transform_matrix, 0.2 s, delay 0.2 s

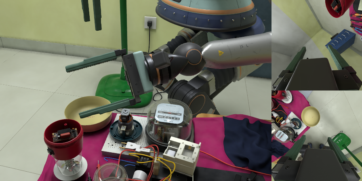R 473 24 318, 0 0 -100, 0 -100 0, 80. L 635 348 306, 96 -25 -16, 2 60 -80, 80. Camera 751 767 586, -42 -72 -55, -86 50 0
right matrix: 1.000 -0.001 0.001 0.473 -0.001 -1.000 0.000 0.024 0.001 0.000 -1.000 0.318; gripper: 0.080
left matrix: -0.292 0.023 0.956 0.635 -0.763 0.598 -0.247 0.348 -0.577 -0.801 -0.157 0.306; gripper: 0.080

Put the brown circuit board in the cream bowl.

right matrix: 1.000 -0.001 0.000 0.473 -0.001 -1.000 0.000 0.024 0.000 0.000 -1.000 0.318
left matrix: 0.011 -0.532 0.847 0.676 -0.994 -0.097 -0.048 0.358 0.108 -0.841 -0.530 0.222
